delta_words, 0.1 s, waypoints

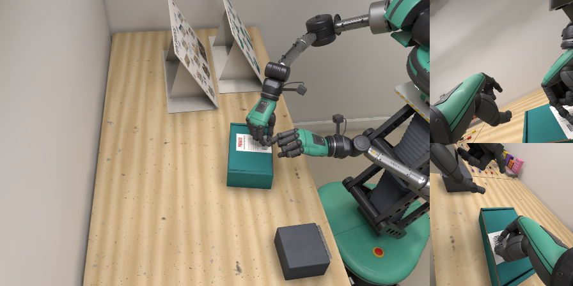R 181 912 869, 19 97 -15, -69 2 -73, 3, tips 15 34 124, 16 59 125, 6 44 74, -10 41 66, -22 39 60. L 189 818 746, -81 59 5, 59 80 11, 32, tips 15 -14 124, 15 -79 125, 6 -44 74, -10 -40 66, -22 -39 60. Base. Camera 1001, 1 73 68, 100 -2 0

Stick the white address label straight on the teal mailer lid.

R right 9 up 50 away 54 tipaway 0 open 23t500485500i499516500m500500500r500500500l500500500 L right 0 tipright 1 close 1t500499500i500500500m500500500r500499499l500500500 B500500500
